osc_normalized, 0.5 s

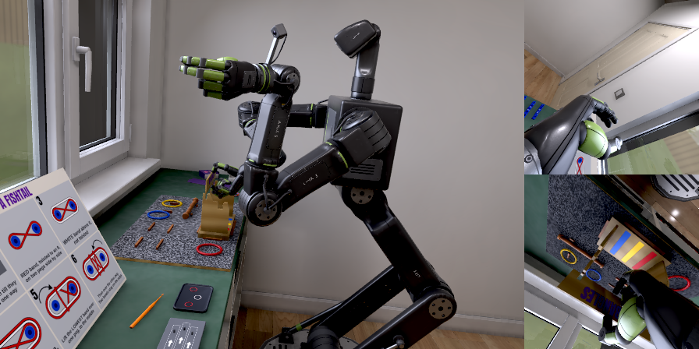R 457 -13 170, 100 -6 0, 0 1 -100, 25, tips 17 19 107, 17 72 108, 6 45 63, -10 43 56, -22 42 50. L 455 421 519, 100 6 6, 5 -99 13, 23, tips 15 -28 124, 24 -66 125, 7 -67 125, -10 -40 66, -21 -39 60. Base. Camera 285 1239 515, 1 -97 -24, -99 -3 10

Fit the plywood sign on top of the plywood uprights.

[-0.003, -0.002, -0.073, 0.000, 0.000, 0.000, 0.80, 0.000, 0.000, 0.000, 0.000, 0.000, 0.000, 0.000, 0.000, 0.000, 0.000, 0.000, 0.000, 0.000, 0.000, 0.000, 0.000, 0.000, 0.000, 0.000, 0.000, 0.000, 0.51, 0.000, 0.000, 0.000, 0.000, 0.000, 0.000, 0.000, 0.000, 0.000, 0.000, 0.000, 0.000, 0.000, 0.000, 0.000, 0.000, 0.000, 0.000]
